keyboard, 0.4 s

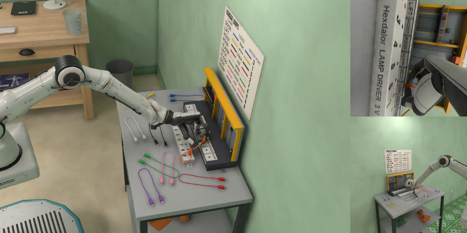R 188 1183 1200, 63 50 -60, 73 -10 68, 2, tips 24 50 154, 28 82 157, 10 64 89, -14 61 79, -31 60 72. Base. Camera 2033, 3 65 76, 100 -4 0

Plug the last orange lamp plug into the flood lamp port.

> z9 thumb 0 -5 0 index -3 8 -1 middle -1 -1 11 ring 1 -4 9 little 0 -3 8
